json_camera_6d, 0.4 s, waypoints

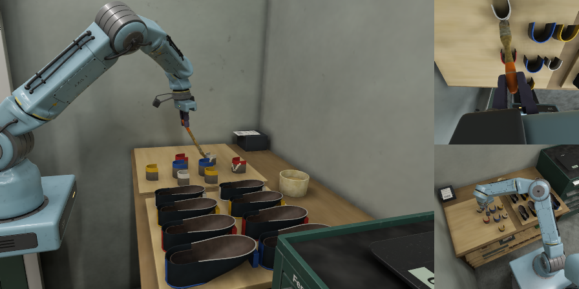R -122 -81 1094, 6 94 33, 51 25 -82, 16. Camera 416, 3 -96 -28
{"arm": {"position": [-0.122, -0.081, 1.094], "rotation": [0.859, -0.216, 0.464, 0.508, 0.254, -0.823], "gripper": 0.016}}

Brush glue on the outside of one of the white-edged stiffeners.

{"arm": {"position": [-0.127, -0.077, 1.134], "rotation": [0.993, -0.097, 0.066, 0.095, 0.336, -0.937], "gripper": 0.000}}
